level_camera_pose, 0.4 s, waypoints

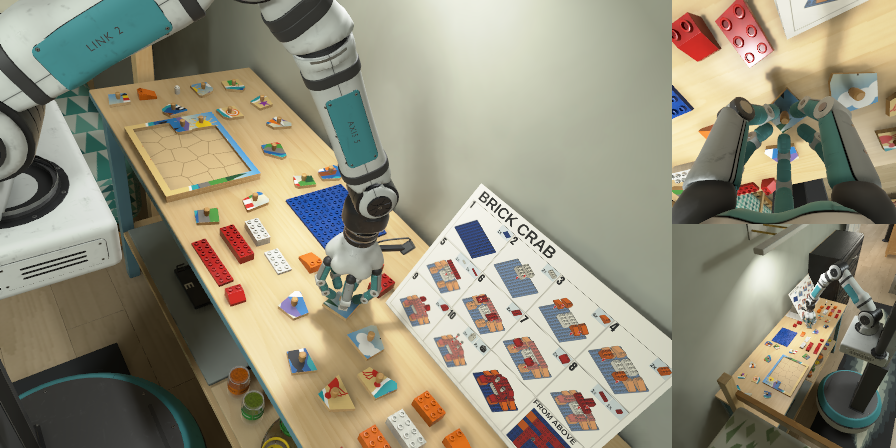R 140 750 640, 0 100 0, -67 0 -74, 32, tips 0 -23 146, 24 -8 146, 15 21 146, -14 19 147, -21 -7 147. Base. Camera 792, 11 67 74, 99 -16 0
R535687410500600500433500426032t500500500i500500500m500500500r500500500l500500500 B500500500

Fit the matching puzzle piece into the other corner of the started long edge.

R535691410500600500433500426018t500508500i494503500m496495500r505494499l509503499
